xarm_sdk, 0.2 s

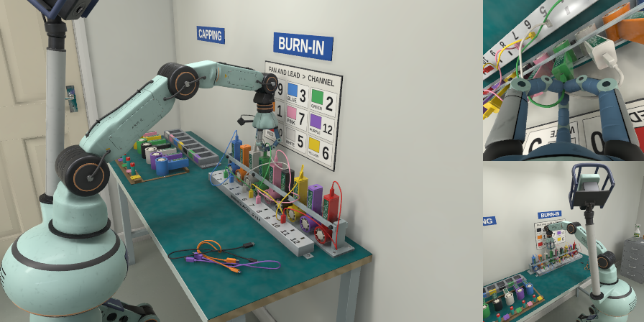R 612 73 188, 0 -6 -100, 87 50 -3, 2, tips 0 -8 132, 8 5 132, -7 5 133. Base. Camera -134 -1077 683, 45 81 -37, 87 -49 -1
arm.set_servo_cartesian([611.9, 72.7, 187.7, -178.4, 2.9, 119.9])
arm.set_gripper_position(10)
arm.move_thumb(0.0, -8.2, 132.5)
arm.move_index(8.2, 5.2, 132.1)
arm.move_middle(-7.2, 4.7, 133.0)
base.move(0.0, 0.0, 0.0)

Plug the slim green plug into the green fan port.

arm.set_servo_cartesian([612.3, 71.7, 179.9, -178.1, 2.9, 119.9])
arm.set_gripper_position(0)
arm.move_thumb(0.0, -1.2, 128.8)
arm.move_index(-0.9, -0.2, 126.6)
arm.move_middle(1.6, -1.2, 127.3)
base.move(-0.1, -0.1, 0.0)
